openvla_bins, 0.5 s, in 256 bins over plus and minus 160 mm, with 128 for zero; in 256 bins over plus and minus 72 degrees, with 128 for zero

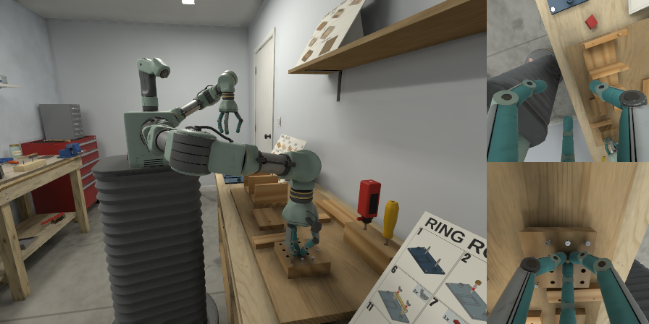R 153 245 657, 0 98 22, -94 -7 32, 5, tips 0 -11 146, 9 5 147, -8 4 147. L -72 -156 1171, 1 97 22, 93 -9 36, 76, tips 0 46 147, 39 -23 147, -40 -23 146. Base. Camera 462, -1 -97 -22

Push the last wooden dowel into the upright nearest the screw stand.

128 82 150 128 128 128 0 128 128 128 128 128 128 128 128 128 128 128 128 128 128 128 135 128 128 128 128 128 128 128 128 128 128 128 128
